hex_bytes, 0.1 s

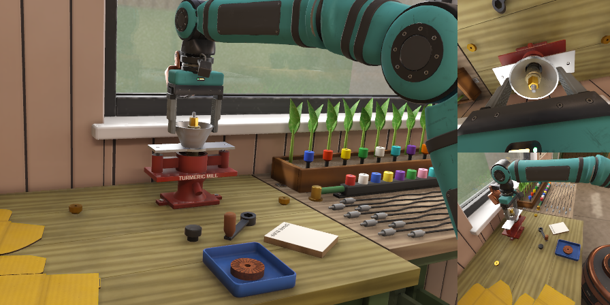R -64 202 1078, -1 100 0, -89 0 -46, 89. Camera 372, 2 23 97, 100 -7 0

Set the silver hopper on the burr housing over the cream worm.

80880481380080080038B
